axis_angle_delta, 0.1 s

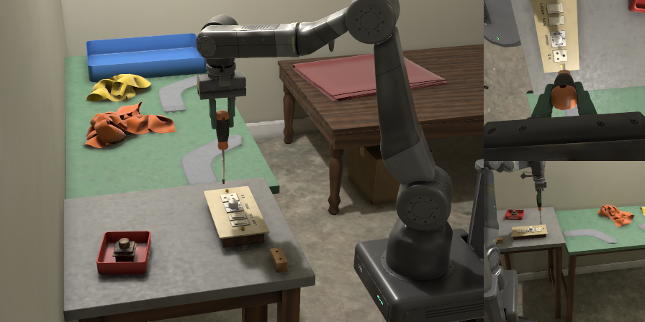R 464 -299 242, 0 0 -100, 100 -1 0, 31. Base. Camera 758 1290 960, -19 -87 -45, -98 22 -1

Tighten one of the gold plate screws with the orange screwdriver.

position: -1.0 -1.4 -0.7; rotation: 0.00 0.00 1.00 25.0; gripper: 2.2
base: 0.0 0.0 0.0
